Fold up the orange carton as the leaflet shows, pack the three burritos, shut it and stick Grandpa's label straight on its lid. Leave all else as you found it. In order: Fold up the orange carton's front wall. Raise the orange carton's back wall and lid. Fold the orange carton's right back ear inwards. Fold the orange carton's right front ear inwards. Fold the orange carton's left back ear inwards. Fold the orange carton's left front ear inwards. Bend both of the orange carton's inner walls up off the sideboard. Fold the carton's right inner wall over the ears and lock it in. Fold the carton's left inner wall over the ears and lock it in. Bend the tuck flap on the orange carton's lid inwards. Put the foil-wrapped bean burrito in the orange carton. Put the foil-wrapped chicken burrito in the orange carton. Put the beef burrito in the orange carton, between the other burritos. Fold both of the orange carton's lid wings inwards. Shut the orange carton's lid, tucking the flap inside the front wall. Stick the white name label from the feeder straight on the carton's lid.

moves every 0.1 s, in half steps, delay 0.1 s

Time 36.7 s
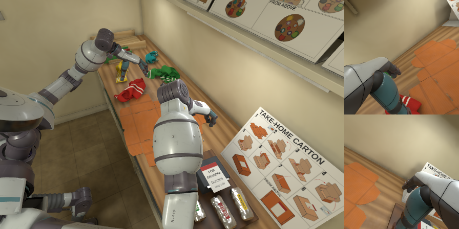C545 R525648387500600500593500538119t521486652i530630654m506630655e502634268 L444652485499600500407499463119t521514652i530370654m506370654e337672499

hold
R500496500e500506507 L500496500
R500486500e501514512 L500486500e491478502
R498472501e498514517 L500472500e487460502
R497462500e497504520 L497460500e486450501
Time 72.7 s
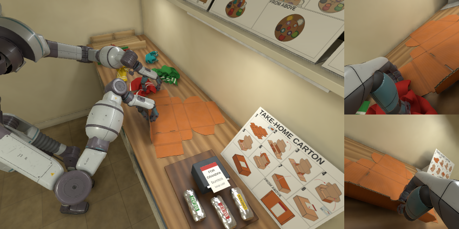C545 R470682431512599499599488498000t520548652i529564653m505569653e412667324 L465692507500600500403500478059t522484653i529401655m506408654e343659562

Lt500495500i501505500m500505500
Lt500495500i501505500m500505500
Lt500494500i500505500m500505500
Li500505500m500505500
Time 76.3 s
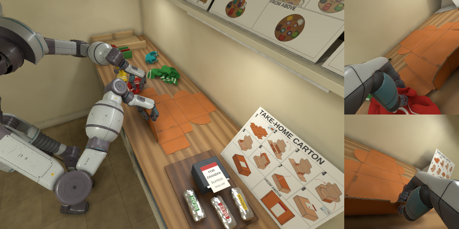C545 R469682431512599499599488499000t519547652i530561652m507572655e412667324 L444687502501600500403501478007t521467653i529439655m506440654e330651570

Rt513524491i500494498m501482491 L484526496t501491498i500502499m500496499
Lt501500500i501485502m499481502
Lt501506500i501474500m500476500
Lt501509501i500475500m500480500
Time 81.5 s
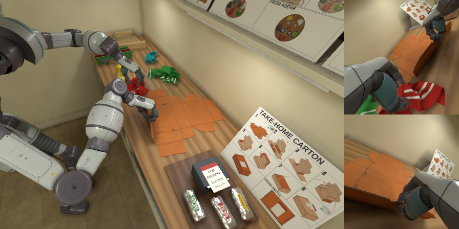C545 R470682431512599499599488498000t521547652i530563653m505569653e412667324 L439673499503600504402502519040t521472653i530412654m506412655e326636577

L506502476502540498500
L506500478502540498500
L506500478502540500500
L506500478502540500500
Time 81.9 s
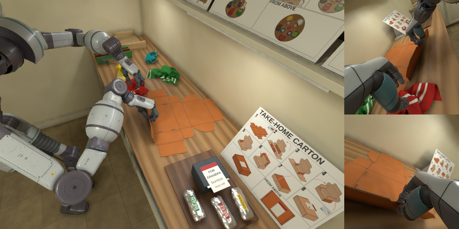C545 R470682431512599499599488498000t521547652i530563653m505569653e412667324 L440673494505600505412502546040t521472653i530412654m506412655e328635577

L506502478502540498500
L506502478502540498500
L506500478502540500500
L506500476502540500500
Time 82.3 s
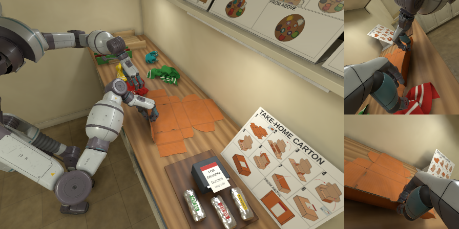C545 R470682431512599499599488498000t521547652i530563653m505569653e412667324 L441673489508600505429502570040t521472653i530412654m506412655e332638576

L506502478502538500500
L506504478502538498500
L506504480502540498500
L508508478502538500500
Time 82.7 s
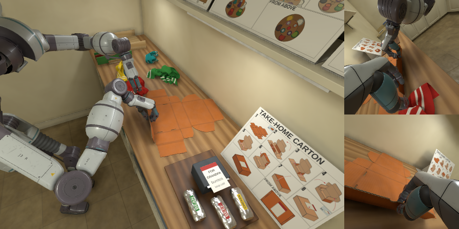C545 R470682431512599499599488498000t521547652i530563653m505569653e412667324 L442673484510599504452501588040t521472653i530412654m506412655e339642573

L512516470502528500500
L514530460502518500500
L516544452
L518554448
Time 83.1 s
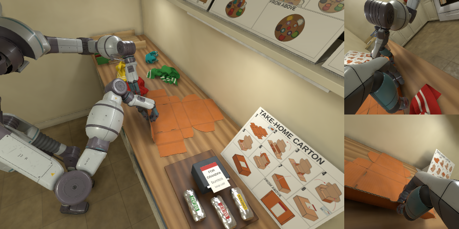C545 R470682431512599499599488498000t521547652i530563653m505569653e412667324 L444676478512599503472500596040t521472653i530412654m506412655e347648568

L522558448500500500500
Rm502484491 L520552456
L510530474
hold
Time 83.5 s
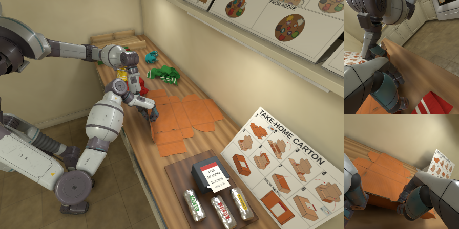C545 R470682431512599499599488498000t521547652i530563653m506569653e412667324 L448688468511599503473500596040t521472653i530412654m506412655e353657560

L500500500
hold
hold
L518508506500504500500
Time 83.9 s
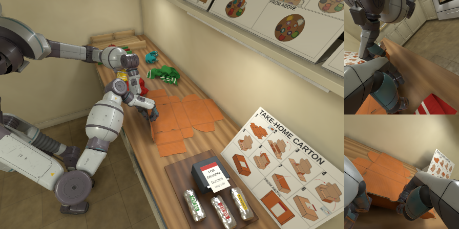C545 R470682431512599499599488498000t522547652i530563653m508569653e412667324 L448689467512599503473500596040t521472653i530412654m506412655e353658560

L532514510500508500500
L538512512500516500500
L536504514500520500500
L532500514500522500500
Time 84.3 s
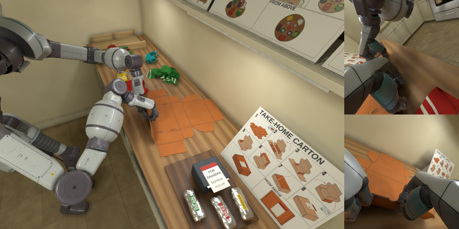C545 R470682431512599499599488498000t523547652i530563653m508569653e412667324 L453691468512599502479500598040t521472653i530412654m506412655e356659558

L532500512500520500500m500500499
L530500510502520500500
L528500508502518500500
Rt508524490i499491496 L518502504
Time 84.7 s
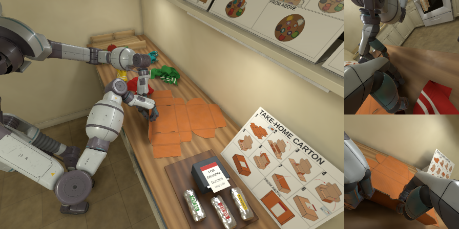C545 R470682432512599499599488498000t524548652i530565653m508568653e412667324 L460691471513599500494500600040t521472653i530412654m506412654e363658555

L508500502500504502500
hold
hold
hold
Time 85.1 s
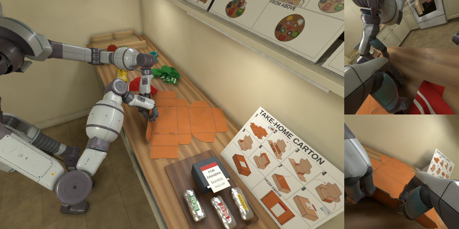C545 R470683431512599499599488498000t524548652i529566653m508567652e412667324 L462691471512599500500500600040t521472653i530412654m506412654e366658553

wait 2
L500500502m499500500
Lm499500501
Rt506523490i500490496m499487493
L500500500
Lm500501500
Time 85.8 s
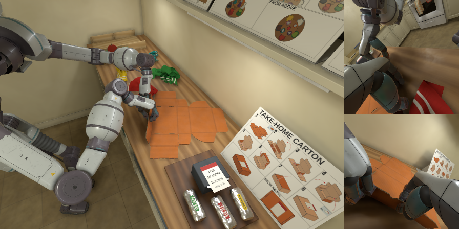C545 R470683431512599499599488498000t524548652i530566653m507567652e412667324 L462691471512599500500500600040t521472653i530412654m505411655e366658553

Rm501488493 L496484504500498500500
L488456512500496500500
L482432534500496500500
L484426558
